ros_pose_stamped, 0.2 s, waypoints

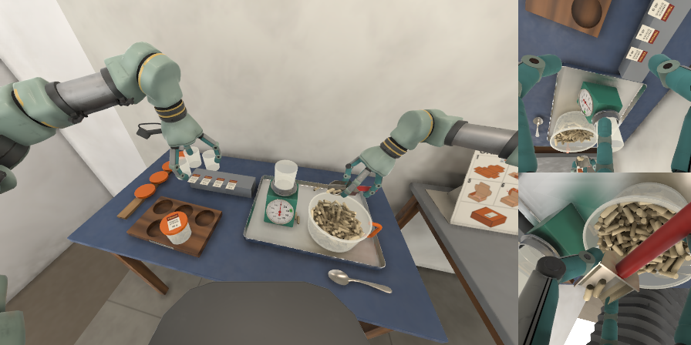R 528 -298 965, 7 43 -90, -94 -27 -20, 88, tips 0 -11 147, 67 40 145, -53 42 145. L 514 179 1068, 16 -7 -99, 80 60 9, 96, tips 0 56 146, 48 -28 146, -49 -28 146. Base. Head 0 40. Camera 112 -1 1369, 76 0 -65, 0 -100 0
right_pose: {position: {x: 0.5283, y: -0.2982, z: 0.9649}, orientation: {x: -0.789, y: 0.573, z: 0.102, w: 0.198}}
right_gripper: {position: 0.0884}
right_thumb: {thumb_x: 0.0000, thumb_y: -0.0106, thumb_z: 0.1471}
right_index: {index_x: 0.0670, index_y: 0.0405, index_z: 0.1446}
right_middle: {middle_x: -0.0533, middle_y: 0.0419, middle_z: 0.1452}
left_pose: {position: {x: 0.5144, y: 0.1795, z: 1.0682}, orientation: {x: 0.447, y: 0.890, z: 0.005, w: 0.086}}
left_gripper: {position: 0.0962}
left_thumb: {thumb_x: 0.0000, thumb_y: 0.0564, thumb_z: 0.1464}
left_index: {index_x: 0.0482, index_y: -0.0278, index_z: 0.1462}
left_middle: {middle_x: -0.0489, middle_y: -0.0281, middle_z: 0.1463}
base: {forward: 0.0000, left: 0.0000, turn_left: 0.000}
head: {pan: 0.000, tilt: 0.699}

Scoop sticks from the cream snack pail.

right_pose: {position: {x: 0.5299, y: -0.2954, z: 0.9699}, orientation: {x: -0.789, y: 0.572, z: 0.102, w: 0.198}}
right_gripper: {position: 0.0737}
right_thumb: {thumb_x: 0.0000, thumb_y: 0.0117, thumb_z: 0.1334}
right_index: {index_x: 0.0659, index_y: 0.0309, index_z: 0.1462}
right_middle: {middle_x: -0.0484, middle_y: 0.0205, middle_z: 0.1468}
left_pose: {position: {x: 0.5137, y: 0.1792, z: 1.0687}, orientation: {x: 0.447, y: 0.890, z: 0.005, w: 0.087}}
left_gripper: {position: 0.0965}
left_thumb: {thumb_x: 0.0000, thumb_y: 0.0566, thumb_z: 0.1463}
left_index: {index_x: 0.0484, index_y: -0.0280, index_z: 0.1462}
left_middle: {middle_x: -0.0490, middle_y: -0.0277, middle_z: 0.1462}
base: {forward: 0.0000, left: -0.0001, turn_left: 0.000}
head: {pan: 0.001, tilt: 0.699}
